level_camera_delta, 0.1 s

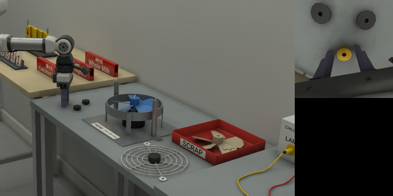R -287 650 1798, 0 100 0, 1 0 -100, 46. Camera 667, 2 33 94, 100 -5 0

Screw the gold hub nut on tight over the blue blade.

R500500500500500500472
